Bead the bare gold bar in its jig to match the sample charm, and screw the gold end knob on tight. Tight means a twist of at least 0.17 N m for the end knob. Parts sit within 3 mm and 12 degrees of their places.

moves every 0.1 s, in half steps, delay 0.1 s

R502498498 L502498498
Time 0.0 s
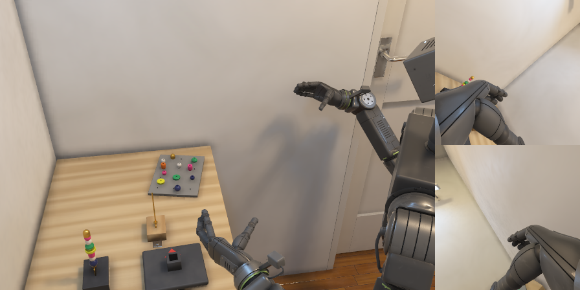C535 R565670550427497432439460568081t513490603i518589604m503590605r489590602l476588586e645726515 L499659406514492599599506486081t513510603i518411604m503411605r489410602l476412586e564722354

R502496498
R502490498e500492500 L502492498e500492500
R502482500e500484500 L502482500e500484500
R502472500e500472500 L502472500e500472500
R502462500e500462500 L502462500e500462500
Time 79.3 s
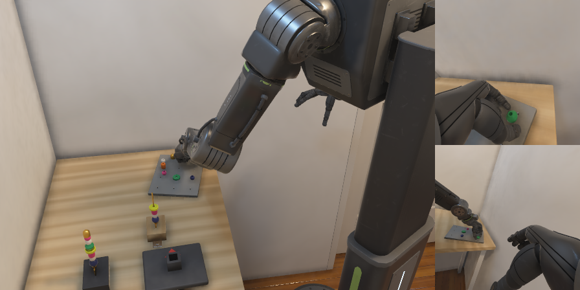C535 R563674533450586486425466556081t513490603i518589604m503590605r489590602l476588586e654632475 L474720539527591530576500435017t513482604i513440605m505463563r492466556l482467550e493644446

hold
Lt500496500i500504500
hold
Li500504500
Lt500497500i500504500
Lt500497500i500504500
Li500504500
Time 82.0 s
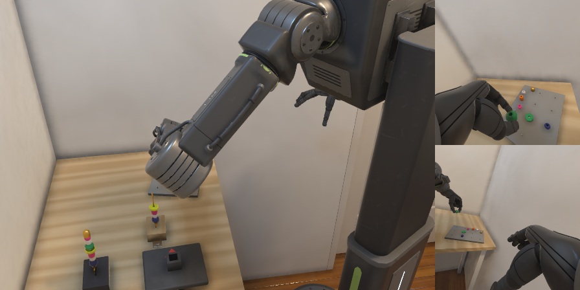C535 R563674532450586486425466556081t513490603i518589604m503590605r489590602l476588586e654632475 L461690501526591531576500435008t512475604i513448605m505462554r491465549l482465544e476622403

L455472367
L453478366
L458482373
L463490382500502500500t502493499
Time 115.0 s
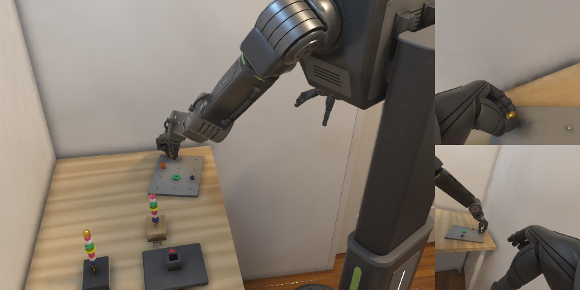C535 R563674533450586486425466556081t513490603i518589604m503590605r489590602l476588586e654632475 L457720545500600500556500417009t513471605i520449605m506450605r492466555l482467550e490636465

L500484498i499507498l501500498
L499468492r500500498
L499448482r500500498l501500498
L496430461500498500500e460504414
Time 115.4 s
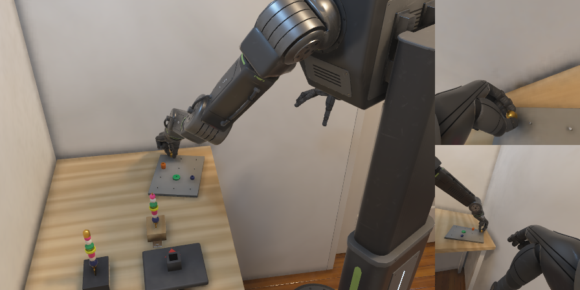C535 R563674533450586486425466556081t513490603i518589604m503590605r489590602l476588586e654632475 L456717545500600500556500417008t513471604i520450605m505451605r492467552l483467547e489637464

L494416436500496500500r500500498l500500498
L493410412500492498500
L492412393500490498500
L490420381500488498500t501488496r499499498l500499499
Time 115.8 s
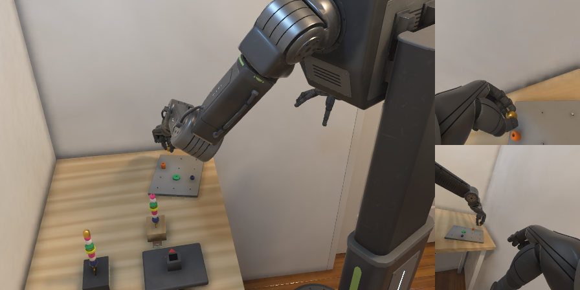C535 R563674533450586486425466556081t513490603i518589604m503590605r489590602l476588586e654632475 L455705536499600500558500419007t513471604i520450605m505451605r492467549l483467545e483638449

L489428372500488500500
L488436368498488500500
L486444366498488500500
L484450364498488500500r500499499l500499499
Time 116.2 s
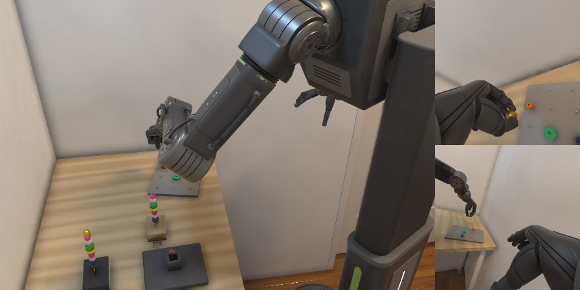C535 R563674533450586486425466556081t513490603i518589604m503590605r489590602l476588586e654632475 L454694517499600500564501423007t513471604i520450605m505451605r492466548l482466544e479635428

L485458362500488500500
L485462360500488500500
L485468358498488500500e479404385
L483474357498488500500
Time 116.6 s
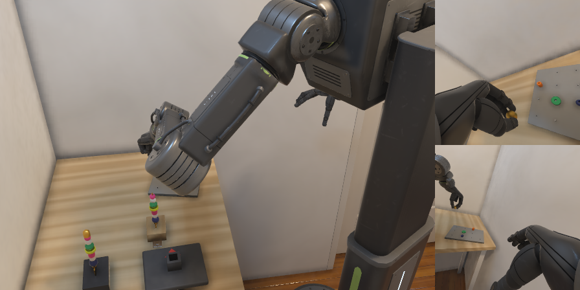C535 R563674533450586486425466556081t513490603i518589604m503590605r489590602l476588586e654632475 L451688496499600501569501427007t513471604i520450605m505451605r492465547l482465543e476626409

L483478357498488498500
L487484362500488498500
L489490372500490500500
L496496392498492500500
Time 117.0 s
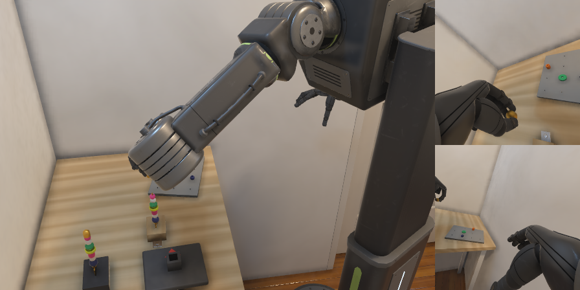C535 R563674532450586486425466556081t513490603i518589604m503590605r489590602l476588586e654632475 L449685475500600501573501432007t513471604i520450605m505451605r492465547l482465543e473609393

L502502415498494500500
L506504442
L508504467
hold
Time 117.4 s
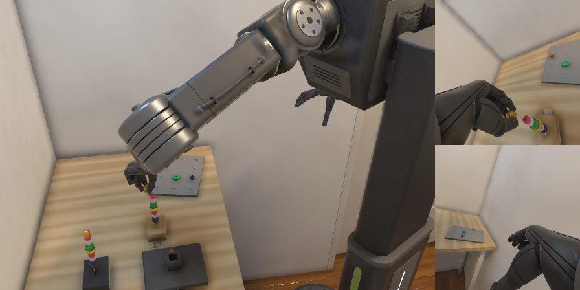C535 R563674532450586486425466556081t513490603i518589604m503590605r489590602l476588586e654632475 L449685462500600500575500434007t513471604i520450605m505451605r492465547l482465543e472596387

L503500494
hold
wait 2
L511500510
L517500517t500489496i498507497m501504498r500499500
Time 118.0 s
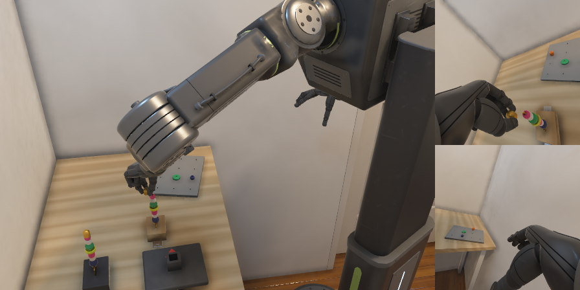C535 R563674532450586486425466556081t513490603i518589604m503590605r489590602l476588586e654632475 L449685460500600500575500434007t513471604i520450605m505451605r492465547l482465543e472594386

L521502520
L517504517
L511506510
L507508505
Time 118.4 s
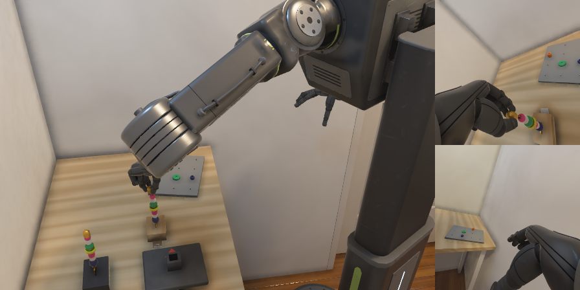C535 R563674532451586486425466556081t513490603i518589604m503590605r489590602l476588586e654632475 L451685463500600500575500434008t512471604i520451605m506451605r492464547l482465543e473598386

L504512503
L502512500
L502510502
L502506500t502488496
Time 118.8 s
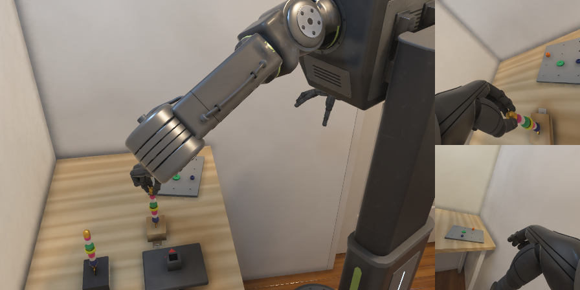C535 R563674532451586486425466556081t513490603i518589604m503590605r489590602l476588586e654632475 L452687463500600500575500434008t512471604i520451605m506450605r492464547l482465543e474600386

hold
hold
hold
hold
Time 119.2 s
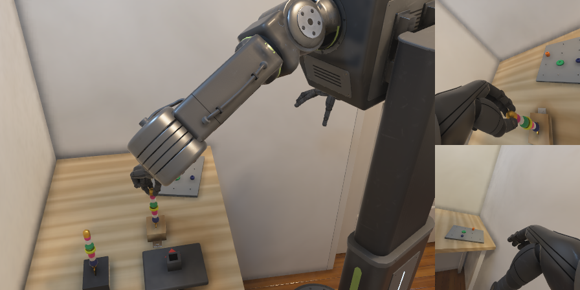C535 R563674532450586486425466556081t513490603i518589604m503590605r489590602l476588586e654632475 L452688463500600500575500434008t512471604i520451605m506450605r492464547l482465543e475601386

hold
L502500502
hold
hold
L502498502
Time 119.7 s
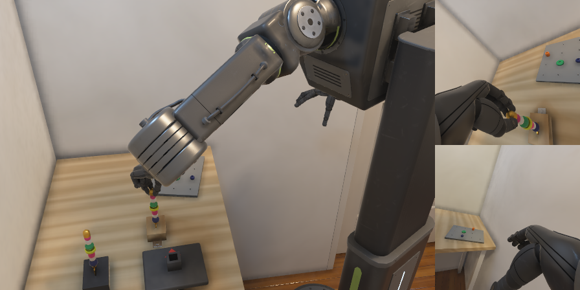C535 R563674532450586486425466556081t513490603i518589604m503590605r489590602l476588586e654632475 L452688463500600500575500434008t512471604i520451605m506450605r492464547l482465543e475601386

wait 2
Le509510497
Lt503488496m499505498e535532484
Le563556476
Le586576472
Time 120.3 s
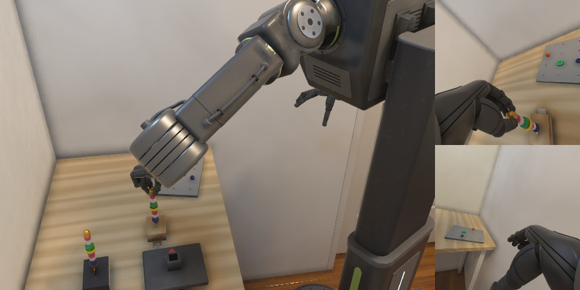C535 R563674532451586486425466556081t513490603i518589604m503590605r489590602l476588586e654632475 L452688464500600500575500434008t513471604i520451605m506451605r492464547l482465543e476603386

Le601586478
Le610592488
Le617596501
Le621598516
